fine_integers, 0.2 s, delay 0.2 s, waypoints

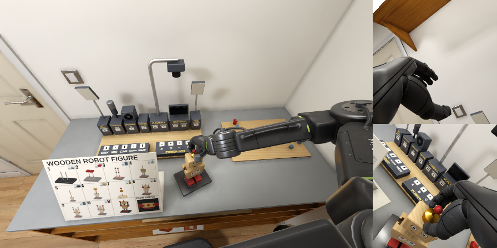R 422 -113 1082, -4 17 -98, 98 19 -1, 26, tips 12 20 104, 19 59 105, 5 58 105, -8 36 47, -18 35 43. L 461 362 1429, 78 -19 -59, -62 -13 -77, 50, tips 13 -8 104, 17 -71 106, 3 -70 105, -11 -71 102, -23 -72 92. Base. Head -12 48. Camera 130 -16 1599, 65 -14 -74, -21 -98 0
42171,-11330,108229,-19064,-23117,-1596,2558,1201,2018,10411,1938,5911,10511,455,5760,10528,-849,3609,4671,-1816,3472,4257,46053,36235,142940,-17720,17041,-10704,4956,1255,-807,10429,1739,-7067,10557,324,-6978,10482,-1064,-7068,10223,-2309,-7201,9174,0,0,0,-2165,8370

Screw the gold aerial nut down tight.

42205,-11386,108399,-10968,-27561,-1075,2740,1149,1865,10420,1929,5917,10481,460,5763,10538,-798,3472,4802,-1750,3379,4338,46075,36227,142968,-17777,17109,-10643,4958,1246,-816,10425,1787,-7077,10556,322,-7031,10530,-1062,-7101,10224,-2287,-7104,9164,-5,-7,-3,-2166,8370
